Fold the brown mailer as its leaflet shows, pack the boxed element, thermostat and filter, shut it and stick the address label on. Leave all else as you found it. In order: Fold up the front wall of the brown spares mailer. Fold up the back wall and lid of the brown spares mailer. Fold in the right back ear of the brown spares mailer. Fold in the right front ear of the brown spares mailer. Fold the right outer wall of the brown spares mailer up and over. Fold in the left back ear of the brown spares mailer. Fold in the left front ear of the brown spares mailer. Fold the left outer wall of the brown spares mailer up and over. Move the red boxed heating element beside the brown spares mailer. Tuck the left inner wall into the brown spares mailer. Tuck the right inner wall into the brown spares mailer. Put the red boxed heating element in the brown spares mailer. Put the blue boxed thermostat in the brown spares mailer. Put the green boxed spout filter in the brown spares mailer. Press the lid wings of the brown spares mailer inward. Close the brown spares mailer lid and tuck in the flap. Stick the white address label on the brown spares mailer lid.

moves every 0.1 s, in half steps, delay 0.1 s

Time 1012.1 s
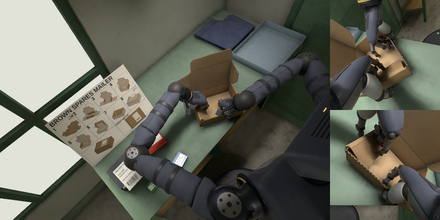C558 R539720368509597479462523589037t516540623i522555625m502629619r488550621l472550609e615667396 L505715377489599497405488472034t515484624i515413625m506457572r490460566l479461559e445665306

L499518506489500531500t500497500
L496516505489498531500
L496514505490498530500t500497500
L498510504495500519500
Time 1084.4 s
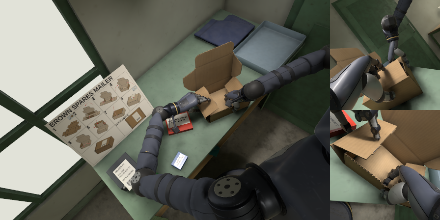C558 R548718377510597478458524587026t515542622i520554623m508612624r488552621l472555609e631654391 L514706379565571527434570473042t515493624i515415626m506456574r490460566l478461560e452675288

L524520515492500516500e499488518
L514524509488500527500e489470521
L503524508487500532500t500498500e481458522
L498520504485500534500t499498500e481454525
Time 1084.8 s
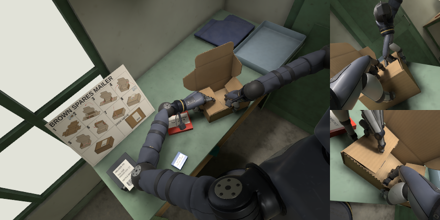C558 R548718377510597478458524587026t515542622i520554623m508612624r488552621l472555609e631654391 L517711381551583521423556468042t515492624i515415626m506456574r490460566l478461560e451670293

L494514502485500534500
L492508503487500532500t500501500
L492506503491500522500
L495506504i500500499m500501500
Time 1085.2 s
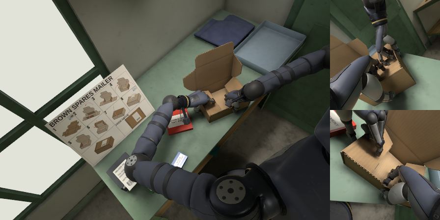C558 R549718377510597478458524587026t515542622i520554623m508612624r488552621l472555609e631654391 L516713380532594514413535465042t515492624i515414626m506456574r490460566l478461560e448661297

hold
hold
hold
Li499501501
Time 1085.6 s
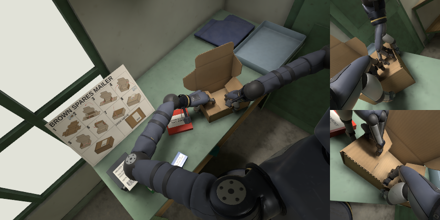C558 R548718377510597478458524587026t515542622i520554623m508612624r488552620l472555609e631654391 L516713380531594513413534464042t515492624i515414625m506456574r490460566l478461560e448661298

L498506504498500501500t500496500i500502501
L499508506494500512500
L500510507488500524500t500496500i501500500
L499510508486500531500t500496500i500499500
L500512510486500531500
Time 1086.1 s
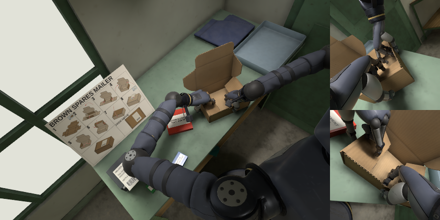C558 R548718377510597478458524587026t515542622i520554623m508612624r488552621l472555609e631654391 L516713380523597510410525463038t515488624i515415626m506457573r490460566l478461560e448657301

L500514510486500531500t500497500e512456546
L499514508486500531500t500497500e518456549
L499512508484500532500t500497500
L499514508484500532500t500497500
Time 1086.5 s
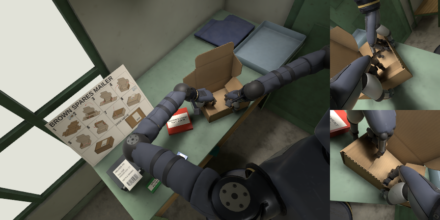C558 R548718377510597478458524587026t515542622i520554623m508612624r488552621l472555609e631654391 L515715381497600499408497462034t515484624i515413625m506457573r490460566l478461560e451646313

L499514508487500532500t500497500
L499514508487500532500t500497500
L499512508486500531500t500497500
L500510507487500530500t500497500
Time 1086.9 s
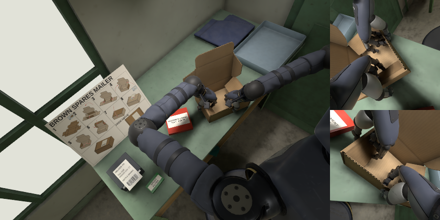C558 R548718377510597478458524587026t515542622i520554623m508612624r488552620l472555609e631654391 L514717382473596489412471463030t515481624i515413625m506457574r490460566l478461560e459641323

L499508506492500519500t500497500
Lt500497500
L495504504498500501500t500501500
Lt500495499i500508500m500500499r500500499l501500499
